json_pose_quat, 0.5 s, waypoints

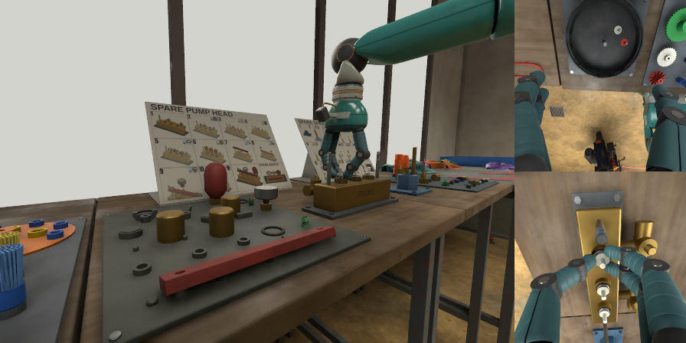R 454 -476 80, 3 0 -100, 100 0 3, 9, tips 0 -14 145, 12 13 146, -12 12 146. L 400 484 192, 0 0 -100, 0 -100 0, 126, tips 0 75 145, 12 -74 147, -12 -74 147. Base. Head -34 6. Camera 162 -52 128, 82 -56 -10, -57 -82 0
{"right": {"position": [0.454, -0.476, 0.080], "rotation": [0.011, 0.707, 0.707, 0.012], "gripper": 0.009, "thumb": [0.000, -0.014, 0.145], "index": [0.012, 0.013, 0.146], "middle": [-0.012, 0.012, 0.146]}, "left": {"position": [0.400, 0.484, 0.192], "rotation": [0.001, -1.000, 0.000, 0.001], "gripper": 0.126, "thumb": [0.000, 0.075, 0.145], "index": [0.012, -0.074, 0.147], "middle": [-0.012, -0.074, 0.147]}, "base": [0.000, 0.000, 0.000], "head": [-0.601, 0.101]}

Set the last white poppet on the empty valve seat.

{"right": {"position": [0.454, -0.477, 0.080], "rotation": [0.014, 0.711, 0.703, 0.014], "gripper": 0.014, "thumb": [0.000, -0.017, 0.145], "index": [0.012, 0.016, 0.146], "middle": [-0.012, 0.016, 0.147]}, "left": {"position": [0.401, 0.484, 0.192], "rotation": [0.000, -1.000, 0.000, 0.000]}}
